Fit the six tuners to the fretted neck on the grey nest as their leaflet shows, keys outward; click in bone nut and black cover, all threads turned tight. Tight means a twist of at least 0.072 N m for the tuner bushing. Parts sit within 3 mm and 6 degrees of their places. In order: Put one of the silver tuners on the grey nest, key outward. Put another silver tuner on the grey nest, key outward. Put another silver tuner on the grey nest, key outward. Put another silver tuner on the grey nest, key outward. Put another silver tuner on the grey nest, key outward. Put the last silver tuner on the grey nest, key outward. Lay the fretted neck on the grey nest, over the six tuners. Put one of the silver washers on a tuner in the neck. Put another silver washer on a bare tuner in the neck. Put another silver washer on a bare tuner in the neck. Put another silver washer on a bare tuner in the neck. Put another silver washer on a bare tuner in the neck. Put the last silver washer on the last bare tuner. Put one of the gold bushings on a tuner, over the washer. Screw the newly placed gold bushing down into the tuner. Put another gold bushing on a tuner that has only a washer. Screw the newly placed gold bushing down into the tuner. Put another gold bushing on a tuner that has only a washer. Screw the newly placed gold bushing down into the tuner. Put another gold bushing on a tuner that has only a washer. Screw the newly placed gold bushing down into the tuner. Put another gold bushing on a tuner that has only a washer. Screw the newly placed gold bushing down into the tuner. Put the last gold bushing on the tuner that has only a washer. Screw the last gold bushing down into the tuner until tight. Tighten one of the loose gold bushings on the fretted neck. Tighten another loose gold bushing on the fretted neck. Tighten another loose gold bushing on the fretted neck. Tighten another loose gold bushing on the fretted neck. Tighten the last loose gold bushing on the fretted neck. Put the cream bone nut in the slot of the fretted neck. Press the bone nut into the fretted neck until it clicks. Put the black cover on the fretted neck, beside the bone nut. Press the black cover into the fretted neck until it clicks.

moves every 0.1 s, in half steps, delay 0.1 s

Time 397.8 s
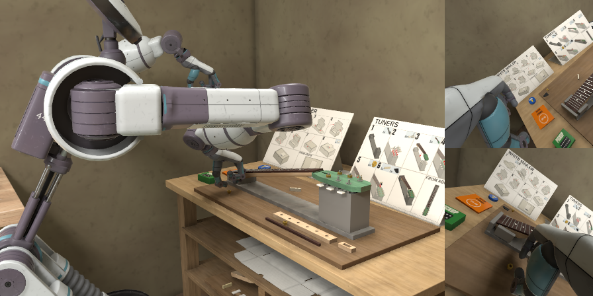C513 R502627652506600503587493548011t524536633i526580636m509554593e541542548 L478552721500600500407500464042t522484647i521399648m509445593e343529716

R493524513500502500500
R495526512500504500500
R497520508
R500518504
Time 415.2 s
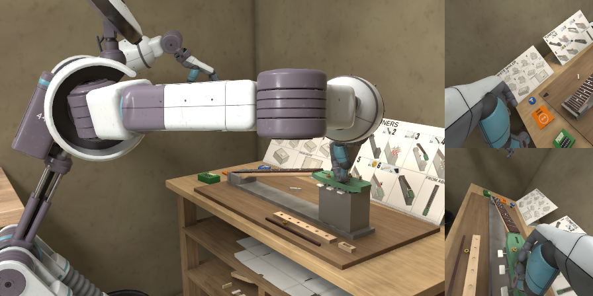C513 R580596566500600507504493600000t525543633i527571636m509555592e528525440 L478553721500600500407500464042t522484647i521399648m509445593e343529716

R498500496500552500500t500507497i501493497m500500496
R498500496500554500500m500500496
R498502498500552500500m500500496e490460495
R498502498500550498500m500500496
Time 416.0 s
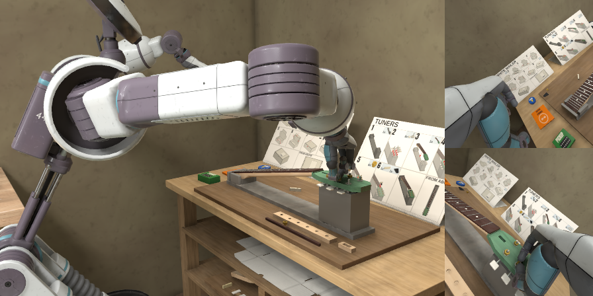C513 R580596565504600505568493573000t524544633i527572636m509554582e525516437 L478553721500600500407500464042t522484647i521399648m509445593e343529716

R498502498498574498500
R496502500498586498500
R496502500498594498500e548488585
R496502500498598500500
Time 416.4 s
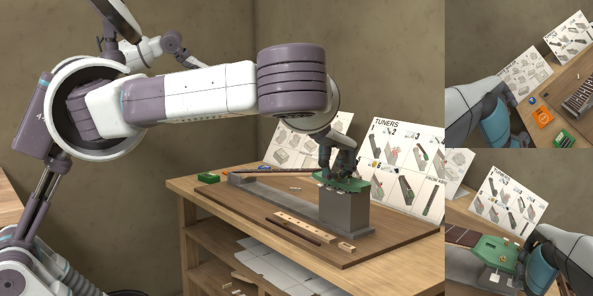C513 R580596565506600503596493527000t525544633i527572636m509555579e530516445 L478552721500600500407500464042t522484647i521399648m509445593e343530716

R498500502496602500500e555492624
R496500502494598499500t500505498i501494497e547496623
R498500502494564497500t500502499i500498499
R498500500496526500500t500499500i500501500
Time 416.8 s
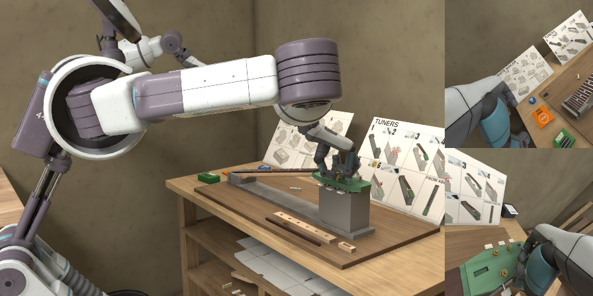C513 R579596564506600499590494457000t525544633i527572636m509555579e540514467 L478553721500600500407500464042t522484647i521399648m509445593e343529716

hold
R500500498498502500500i500501500
Rt500497500i499504500m500499504
R500502502m500500507
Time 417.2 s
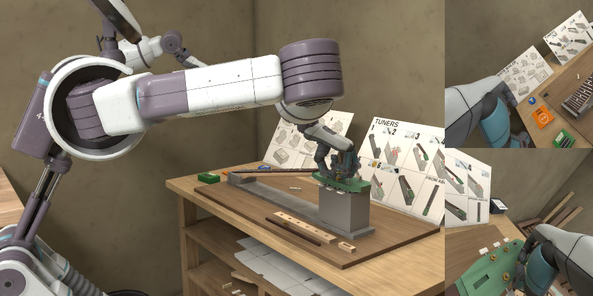C513 R579596564506600497585493447000t524543633i527573636m509555579e542514471 L478552720500600500407500464042t522484647i521399648m509445593e343529716

Ri500502499m500500507
Rm500500507
R500500498500476500500m500499506
R502500498500436502500m500500505e474494431
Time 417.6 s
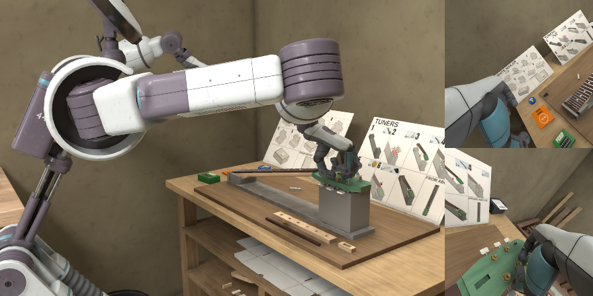C513 R579597565506600496584493447004t524541633i527576635m509555588e542515471 L478553721500600500407500464042t522484647i521399648m509445593e343529716

R502500498500408502500
R502498496502398500500e448504385
R502498496504400500500
R504498500504406500500e448512405
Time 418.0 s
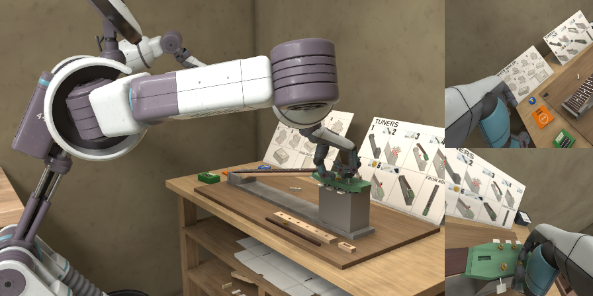C513 R579597565507600498600493502004t524541633i527576635m509555592e535514454 L478552721500600500407500464042t522484647i521399648m509445593e343529716

R504500500504414502500e456498430
R504498500506424503500e466490453
R504498500506434503500
R502498500504440500500
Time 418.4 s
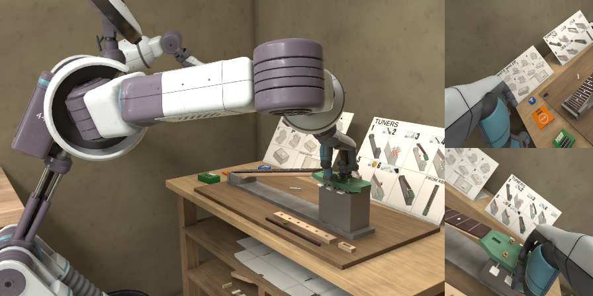C513 R580597565506600502579494560004t524541633i527576635m509555593e526514440 L478553721500600500407500464042t522484647i521399648m509445593e342529716

R502500500504446500500e493492493
R504498502504450502500
R504498504502452502500e504520500
R504496504502450502500t500503500i500497500e508556497
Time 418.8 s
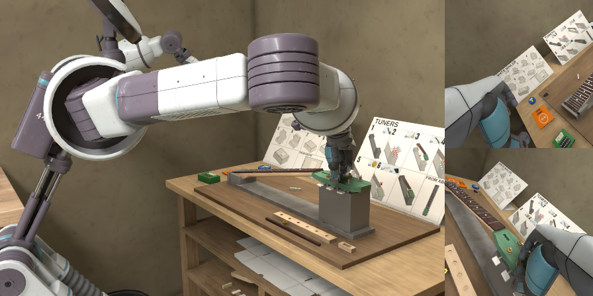C513 R580597565504600505549493587004t524541633i527576635m509555593e525512438 L478553721500600500407500464042t522484647i521399648m509445593e343529716

R502500502502446502500t500505500i501495500e510568501
R502500500502444502500
R502500502502456502500t500499500i501495500
R500500504502478502500t500500499i500498499
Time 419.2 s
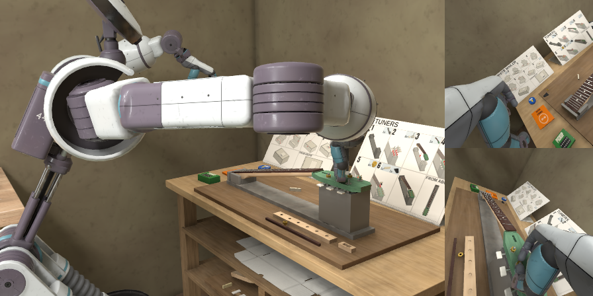C513 R580596565501600507513493599000t525544633i527573636m509555593e527523439 L478552721500600500407500464042t522484647i521399648m509445593e343529716

R500500502502504502500t500502498i500496497m500500498
R498500498500532500500i500498498m500499496
R498500496498548500500
R498500498500554498500t500504499i500496499m500500496e485464485
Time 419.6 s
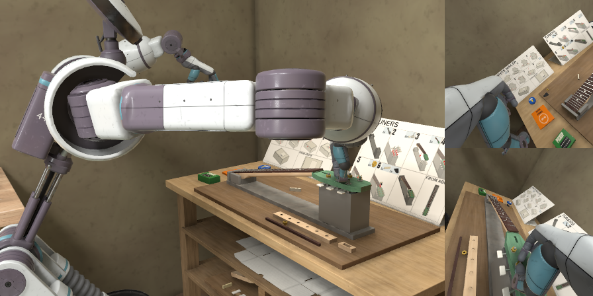C513 R580597566501600507514493599000t524543632i527571635m509554590e527524439 L478553721500600500407500464042t522484647i521399648m509445593e343529716

R498500498500552498500t501504499i501495498m500500496
R498500498500550498500t501505499m500500496e492464497
R498502498500552500500t501506498i501494497m500500496
R498502498500554498500i501493497m500500496
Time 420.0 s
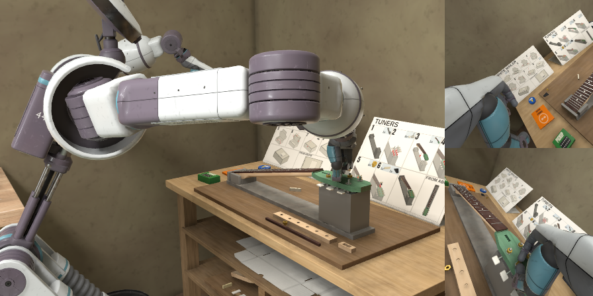C513 R580596565503600506549493587000t525544633i527572636m509554585e525517437 L478553721500600500407500464042t522484647i521399648m509445593e342529716

R498502498500558498500i501492496m500500497e507500511
R498502498498562498500m500501497
R498502500498570498500
R496500500498580498500e535498555
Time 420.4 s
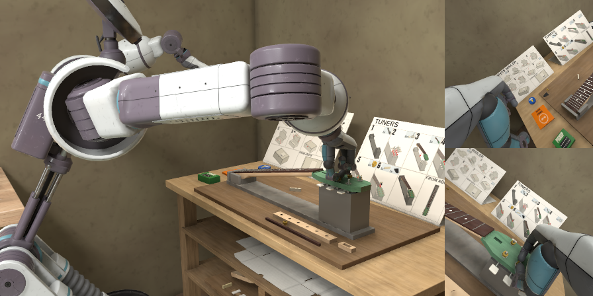C513 R580596565505600504580493559000t525544633i527572636m509555581e526516439 L478552721500600500407500464042t522484647i521399648m509445593e343529716

R496500500498590498500e545488578
R496502502498598498500e553484601
R496502502496602498500
R496500502496602498500m500501499e551498623
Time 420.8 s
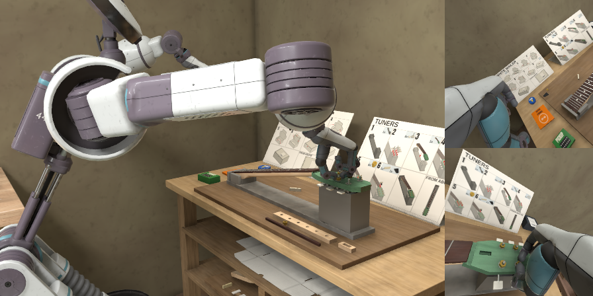C513 R579597564506600502600494499000t525544633i527572636m509555580e534515453 L478553721500600500407500464042t522484647i521399648m509445593e343529716

R498500502496578498500t500503499i501497498m500500499
R498500502494540499500t500499500i500501500m500499500
R500500500496486502500m500499501e498496498
R502500498498434500500e474488433
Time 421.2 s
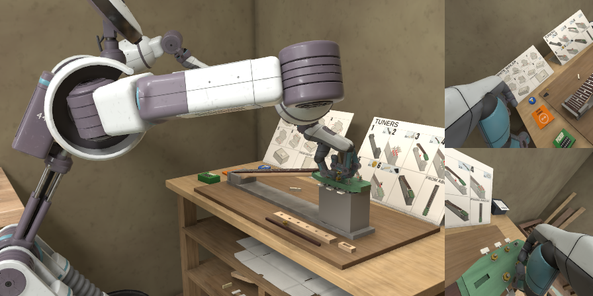C513 R579597565506600497585493448000t525544633i527572636m509555579e542515470 L478553721500600500407500464042t522484647i521399648m509445593e343529716

R502500496500406500500t500498500i500501500
R500500496500398500500t500498500i500502500e448508383
R502500496502400500500i499503500
R504500500504406502500e448510407
